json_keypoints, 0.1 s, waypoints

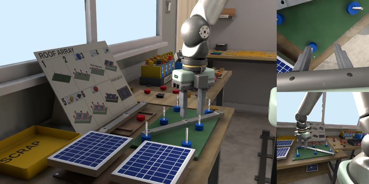R 329 -312 927, 0 0 -100, -76 65 0, 46. Base. Camera 1120 -126 1197, -88 -39 -26, -40 91 -1
{"arm": {"points": [328.5, -311.9, 1046.8, 353.6, -333.6, 926.8, 303.5, -290.3, 926.8]}, "base": [0.0, 0.0, 0.000]}

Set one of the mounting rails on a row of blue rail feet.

{"arm": {"points": [289.3, -326.1, 1044.6, 303.2, -356.2, 924.7, 275.5, -296.0, 924.6]}, "base": [0.1, 0.0, 0.000]}
